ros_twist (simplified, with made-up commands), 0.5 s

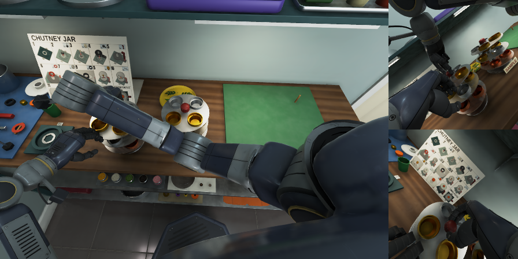R 545 95 190, 0 0 -100, 98 -18 0, 24, tips 12 27 124, 24 66 125, 4 66 126, -10 42 56, -22 42 51. L 460 170 154, 36 -34 -87, -63 60 -50, 24, tips 15 -27 125, 21 -67 125, 4 -66 125, -12 -67 122, -28 -69 109. Base. Head -22 57. Camera 98 -24 656, 50 -21 -84, -38 -92 0

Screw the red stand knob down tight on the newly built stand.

right_twist: {linear: {x: 0.000, y: 0.000, z: 0.000}, angular: {x: 0.00, y: 0.00, z: 0.00}}
right_gripper: {position: 0.043}
right_thumb: {thumb_x: 0.004, thumb_y: -0.020, thumb_z: 0.001}
right_index: {index_x: 0.000, index_y: 0.023, index_z: 0.001}
right_middle: {middle_x: 0.005, middle_y: 0.018, middle_z: 0.001}
right_ring: {ring_x: 0.000, ring_y: -0.002, ring_z: 0.008}
right_little: {little_x: 0.000, little_y: -0.004, little_z: 0.010}
left_twist: {linear: {x: 0.000, y: 0.000, z: 0.000}, angular: {x: 0.00, y: 0.00, z: 0.00}}
left_gripper: {position: 0.028}
left_thumb: {thumb_x: 0.000, thumb_y: 0.000, thumb_z: 0.000}
left_index: {index_x: 0.000, index_y: 0.003, index_z: 0.000}
left_middle: {middle_x: 0.000, middle_y: 0.000, middle_z: 0.000}
left_ring: {ring_x: 0.000, ring_y: 0.000, ring_z: 0.000}
left_little: {little_x: 0.000, little_y: 0.000, little_z: 0.000}
cmd_vel: {linear: {x: 0.000, y: 0.000}, angular: {z: 0.000}}
head: {pan: 0.00, tilt: 0.00}
